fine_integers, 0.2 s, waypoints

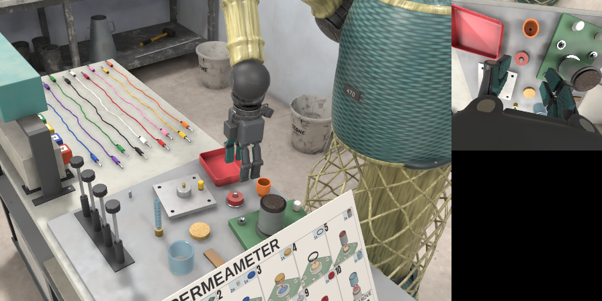R 556 31 151, 1 -1 -100, 7 100 -1, 67. Base. Camera 1047 772 840, -41 -69 -59, -87 49 4
55575,3148,15086,1022,31311,-107,6697,0,0,0

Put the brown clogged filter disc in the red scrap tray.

55308,7159,18538,1025,31307,-56,7964,10,2,-2
